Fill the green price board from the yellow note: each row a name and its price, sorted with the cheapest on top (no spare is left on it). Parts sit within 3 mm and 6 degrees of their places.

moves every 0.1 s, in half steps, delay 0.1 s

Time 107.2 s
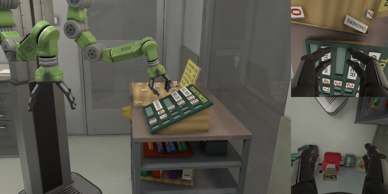C519 R414588487500600500599500517126t518426647i518574647m482574647r482426647e364546541 L518611608527596510594471520039t518528647i518473647m482473646r482527646e429564629

L414532571505488528500
L414532571507488526500
L416534569507488526500
L426536562507490524500
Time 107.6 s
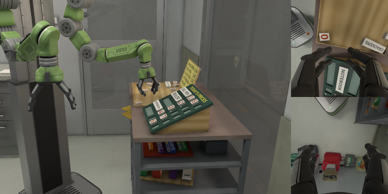C519 R414588487500600500599500517126t518426647i518574647m482574647r482426647e364546541 L500618623509599514596487527039t518528647i518473647m482473646r482527646e420564633

L440540550507492520500
L461542531504494514500
L480540515
L494526506
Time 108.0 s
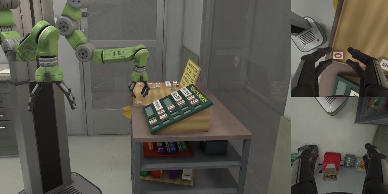C519 R414588487500600500599500517126t518426647i518574647m482574647r482426647e364546541 L488626633495598518595499532039t518528647i518473647m482473646r482527646e415565635

hold
L500500500
hold
L498500500
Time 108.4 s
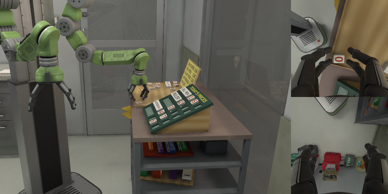C519 R414588487500600500599500517126t518426647i518574647m482574647r482426647e364546541 L487629634494598518595500533039t518528647i518473647m482473646r482527646e415566635

L498510500
L498520500
L498518502
L500508502
